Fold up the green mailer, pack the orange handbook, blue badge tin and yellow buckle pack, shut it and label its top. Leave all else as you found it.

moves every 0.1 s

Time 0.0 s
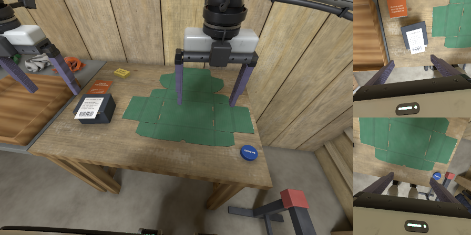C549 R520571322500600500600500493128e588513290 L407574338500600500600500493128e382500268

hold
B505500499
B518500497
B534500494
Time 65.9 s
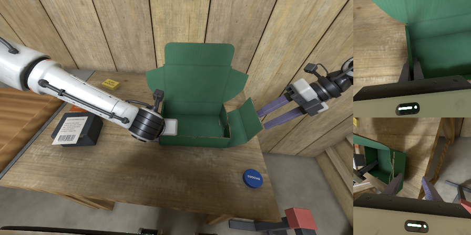C549 R574606332443582504582557495070e629543257 L486620337504582557600500494009e420525305

R456501505
R456502505
R457503505500500500496
R462502504
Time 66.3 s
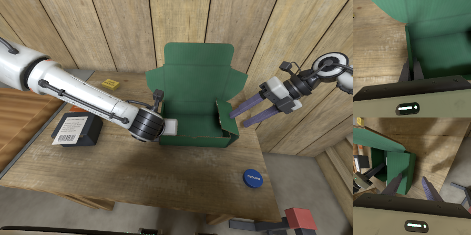C549 R555605334442582504581558495070e626544263 L486620337504582557600500494009e420525305

R469503503500500499490
R474503503502501497500e493496511
R478503502504503495484
R484504501506505491500
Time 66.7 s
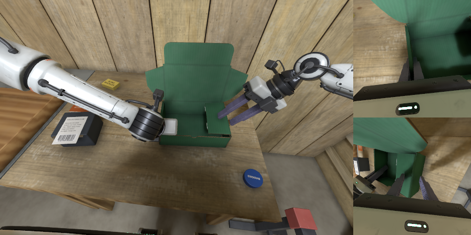C549 R544605335447584510584554495053e623543267 L486619337503582557600500494009e420524305

R489505500508505487495
R494506500509505484500
R499508500508504483497
R501509500508504483500
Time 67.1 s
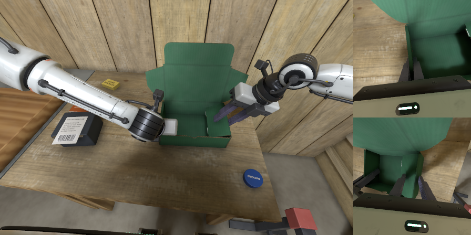C549 R542607334469592524594534494045e621538270 L486619337504582557600500494009e420525305

R501510500509503484496
R502512500510502484500
R501514500510502484496
R502516500510502485500
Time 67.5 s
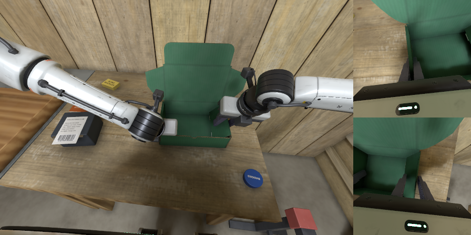C549 R543611334492591540599511494038e616536276 L486619337504582557600500494009e420525305

R502517499511501487497
R502517499511501491500
R501517499510500495490
R503514499506500498490e498507501
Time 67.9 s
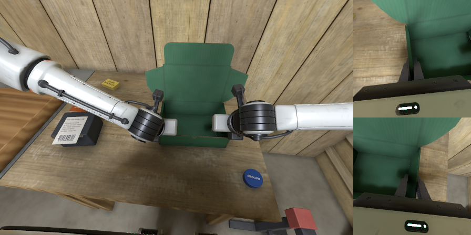C549 R544615334504584554600500493027e612540280 L486619337504582557600500494009e420525305

R501513498501500500490
R506510498498500500473
R509508498
R510506499
